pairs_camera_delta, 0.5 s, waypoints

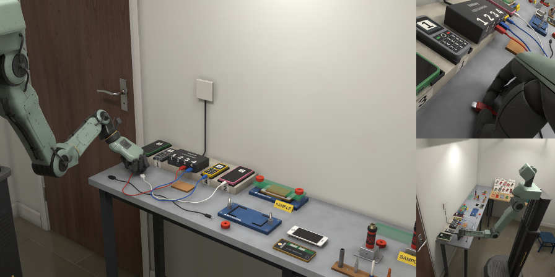R -287 134 2100, 9 83 54, 87 19 -45, 0, tips 23 42 128, 25 68 131, 8 52 77, -13 50 69. Base. Camera 1728, 0 -92 -38

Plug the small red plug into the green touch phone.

position x=-2 y=-32 z=+4 rotation rx=+14.5 ry=+4.4 rz=-5.7 thumb thumb_x=+0 thumb_y=+3 thumb_z=-1 index index_x=+0 index_y=-4 index_z=-2 middle middle_x=+0 middle_y=+2 middle_z=-2 ring ring_x=+0 ring_y=+2 ring_z=-2 | base forward=+0 left=+0 turn_left=+0.0
